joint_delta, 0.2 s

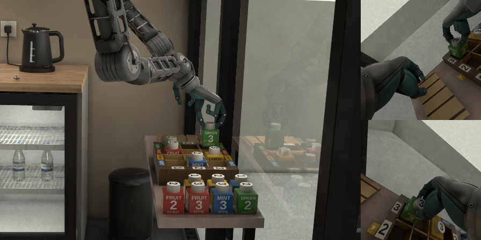R joints 10 0 -60 82 -30 -68 69, 418 89 133, 8 0 -100, 100 -2 8, 27, tips 14 26 124, 24 67 125, 6 69 125, -11 43 56. L joints 3 71 -55 119 0 -39 70, 355 290 165, 0 0 -100, -98 18 0, 20, tips 15 -29 124, 24 -64 125, 6 -64 125, -10 -40 66. Torso joints 610. Base. Camera 116 -1829 582, 10 97 -22, 99 -10 4

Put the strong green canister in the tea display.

R496498500486493515517485t501513497i499493499m500494498r500500500 L500500500500500500500501t500500500i500500500m500500500r500500500 B500500500
